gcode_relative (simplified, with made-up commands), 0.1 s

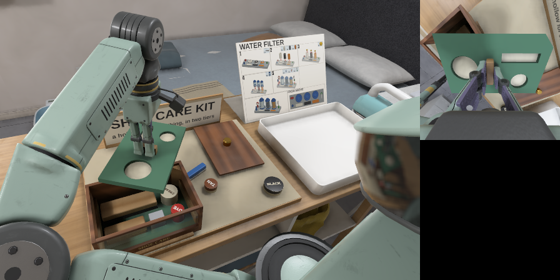R 632 32 1048, 1 4 -100, 71 -70 -2, 13. Base. Camera 201 199 1458, 59 -48 -65, -59 -81 6

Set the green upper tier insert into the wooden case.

G91 G1 X-4.0 Y4.0 Z-1.4 A0.0 B-0.1 C-4.1 S7.3
